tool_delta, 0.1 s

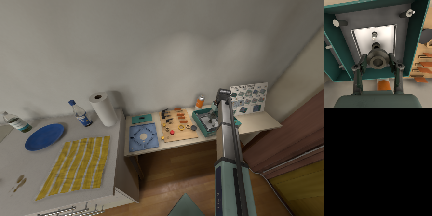R 425 681 602, -1 100 0, -98 -1 -20, 54. Base. Camera 789, 0 70 71, 100 0 0

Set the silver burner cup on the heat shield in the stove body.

R500495519501500500490 B500500500
